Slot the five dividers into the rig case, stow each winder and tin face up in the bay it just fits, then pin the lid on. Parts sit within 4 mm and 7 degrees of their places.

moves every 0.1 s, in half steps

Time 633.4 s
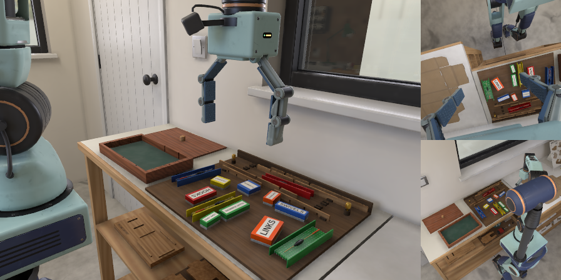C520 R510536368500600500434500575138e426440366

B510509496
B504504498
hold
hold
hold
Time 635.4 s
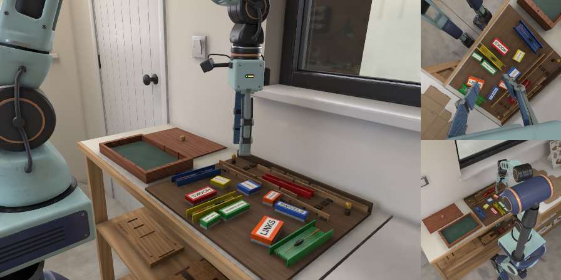C520 R516557413500600499493501600059e443444384

R508530563502536498500
R510528561502538498472
R508530563500538500500
R507530565502536500472
R507530565502536498500
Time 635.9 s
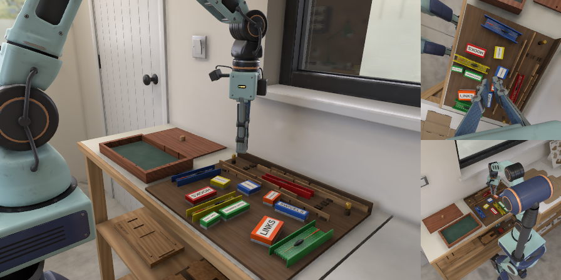C520 R518564428500600500525500597013e450449395

R509528563502538498500
R509530563500538500500
R509530563500536500500
R507530565502536498500
R507530567502536498500
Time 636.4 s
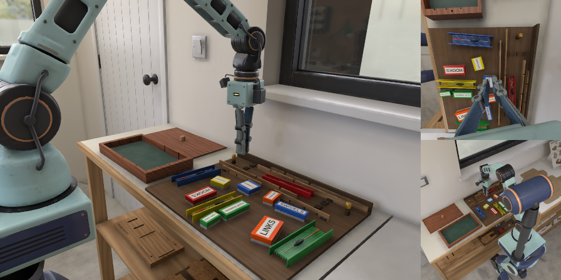C520 R521573447500600500560500580010e456457407

R509534569500534498500
R509540571500530500500
R508540563502522500500
R507538549502512498500
R504530530502504498500
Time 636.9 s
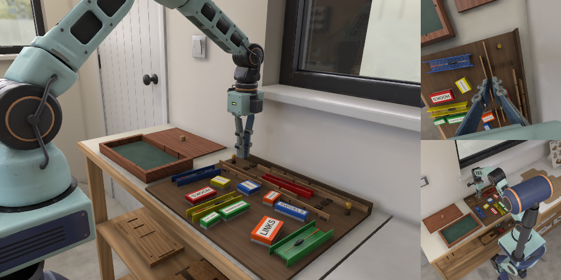C520 R523584463500600499575501566010e460468420

R501524516
R502514504
hold
hold
R500498500500502500500
